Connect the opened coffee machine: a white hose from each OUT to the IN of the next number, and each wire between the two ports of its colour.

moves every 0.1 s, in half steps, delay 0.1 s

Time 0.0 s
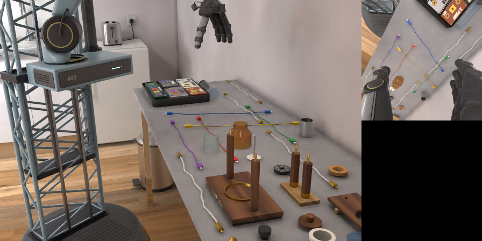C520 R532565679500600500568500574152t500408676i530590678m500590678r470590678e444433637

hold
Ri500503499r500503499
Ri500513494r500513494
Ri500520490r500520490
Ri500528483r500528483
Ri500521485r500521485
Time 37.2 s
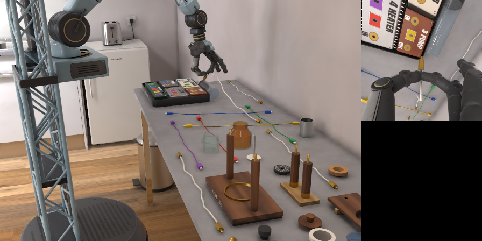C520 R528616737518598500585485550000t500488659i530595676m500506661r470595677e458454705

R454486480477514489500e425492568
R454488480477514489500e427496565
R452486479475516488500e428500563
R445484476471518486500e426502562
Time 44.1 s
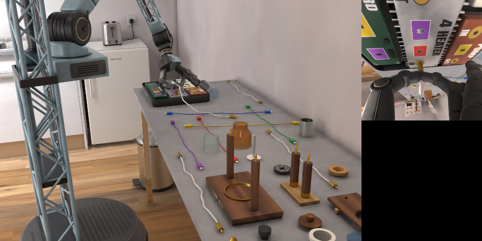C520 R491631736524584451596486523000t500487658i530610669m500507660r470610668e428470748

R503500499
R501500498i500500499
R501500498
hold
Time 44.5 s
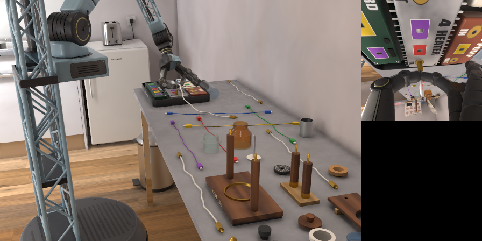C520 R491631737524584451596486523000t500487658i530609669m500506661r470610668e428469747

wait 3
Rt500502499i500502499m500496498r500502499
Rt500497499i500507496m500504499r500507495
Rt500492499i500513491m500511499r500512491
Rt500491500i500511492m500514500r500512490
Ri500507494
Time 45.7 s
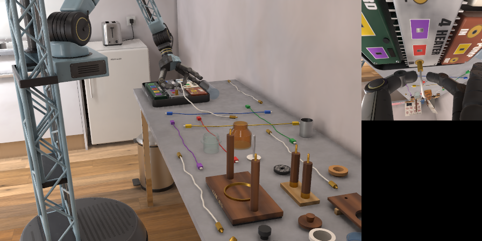C520 R491631736524584451596486523019t500478658i530621660m500520660r470625656e428469747

Ri500505496
R497496510
R492486530i500503497
R488466543i500500499
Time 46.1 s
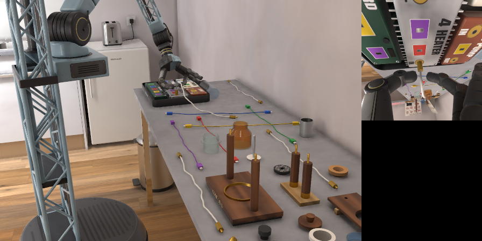C520 R491631737524584451596486523020t500478658i530624657m500520660r470625657e428469747

R489442546
R493418534
R499402517502504501500i500501500
R512414494504510502500i500500501
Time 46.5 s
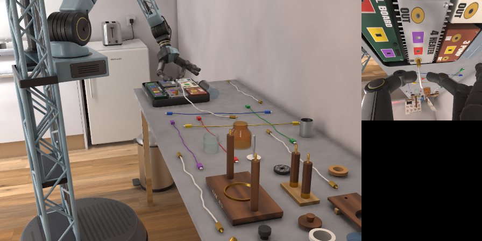C520 R489620745524584451596486523020t500477658i530624657m500520660r470625657e424463743

R528446469505520503500i500500501
R546480446509530504500
R562498426513540504500
R573504408518546504500i500501499
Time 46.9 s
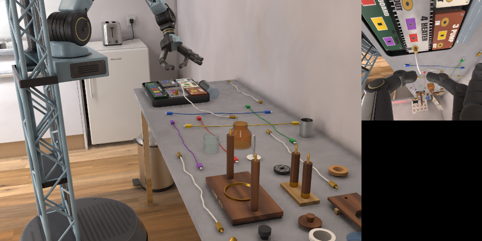C520 R494607741517586452599486510020t500477658i530624658m500520660r470625657e426454733

R577508399519550502500
R578510398520552501500
R579510396521554497500
R581512395520554494500
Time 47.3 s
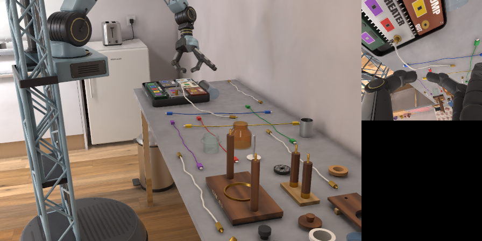C520 R509609721500592461596489474020t500477658i530623658m500520660r470625657e443454722

R580518392520554494500
R581528395520554492500
R579542396519554489500
R576554401518554486500
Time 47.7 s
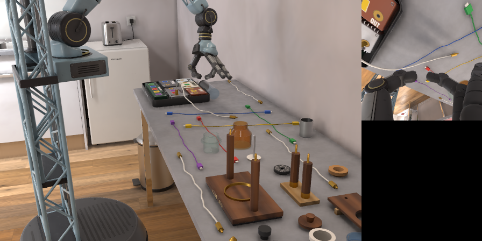C520 R525613700491597476578492438020t500477658i530623658m500520660r470625657e459456707

R572568410516554485500
R566576418514554485500
R556572429510548483500
R545560444508540484500
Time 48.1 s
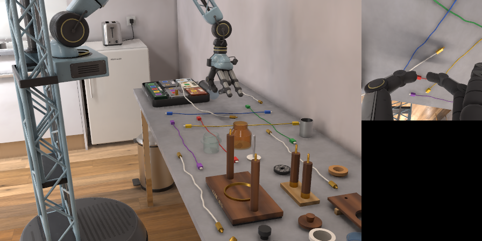C520 R540626681493599490547494412020t500477658i530623658m500520660r470625657e475464694

R531542464505528489500
R521526479503518493500
R512514488503510495500
R506508492502506496500
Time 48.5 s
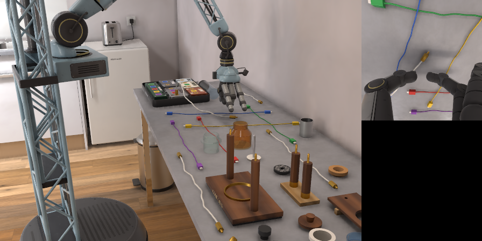C520 R547636672499600495526496403020t500477658i530623658m500520660r470625657e483471688

hold
hold
hold
R499502502500506487500
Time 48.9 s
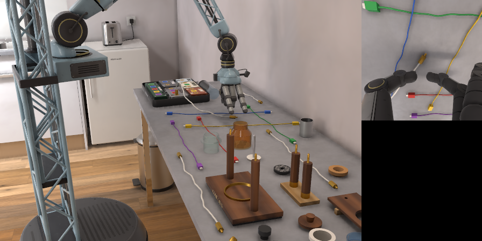C520 R548637671500600496523496403020t500477658i530623658m500520660r470625657e484472687

R498504504501512474500
R496506505502518463500
R495506502500520458500
R495508502498520457500
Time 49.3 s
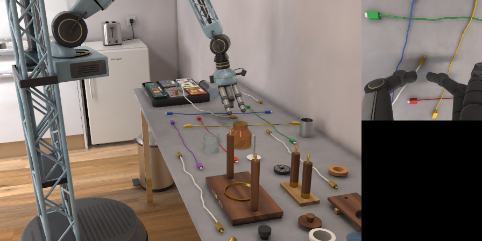C520 R548638672515599496515494401020t500477658i530623658m500520660r470625657e482468685

R494506504497520456500
R496508505495520455500e510508494
R495508506496518458500e513522519
R497508507495514464500e513528533
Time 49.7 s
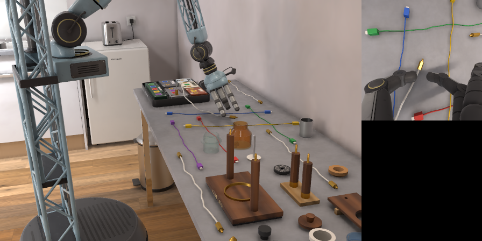C520 R548639672543590489498489401020t500477658i530623658m500520660r470625657e482467681

R497506505495510473500e512526530
R499504502495508482500
R499502502498504490500
hold
